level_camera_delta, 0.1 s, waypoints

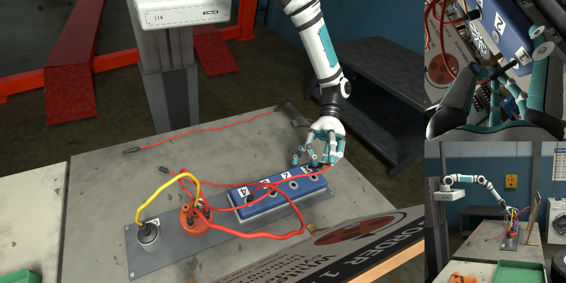R 338 507 363, -29 50 -82, 95 26 -17, 9, tips 0 -12 145, 89 -29 145, 7 11 146, -8 11 144, -89 -29 146. Base. Camera 637, 2 75 66, 100 -2 0

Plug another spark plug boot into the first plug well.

R508506479502501499491t500519487i501500500m489480485r512484487l499500499 B500500500
